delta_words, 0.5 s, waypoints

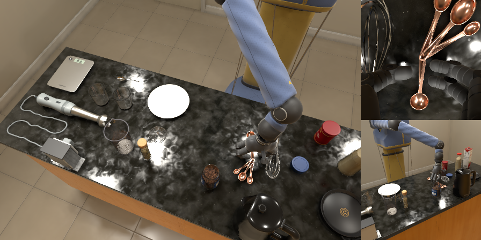R 266 1017 430, 1 100 8, -100 0 5, 28, tips 0 -26 159, 15 24 160, -15 24 160. Camera 1032, -3 86 51, 100 4 0

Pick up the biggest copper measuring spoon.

R left 1 down 8 tipaway 0 close 1t500500500i500500500m500500500
